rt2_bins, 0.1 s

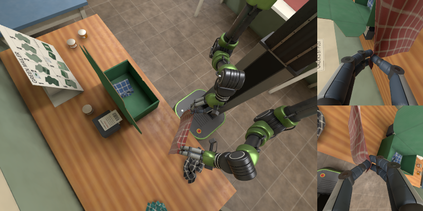R 435 -46 261, 57 -22 -79, 41 -76 50, 0, tips 0 -6 146, 12 4 147, -12 4 147. L 600 68 260, 49 -71 -50, -29 41 -87, 0, tips 0 9 146, 12 -2 147, -12 -2 147. Base. Camera 766 -32 934, -28 -19 -94, -79 60 12

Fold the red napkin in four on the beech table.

0 127 134 127 132 133 118 255 128 128 128 128 128 128 128 128 128 129 125 128 128 128 116 255 128 128 128 128 128 128 128 128 128 128 128 128
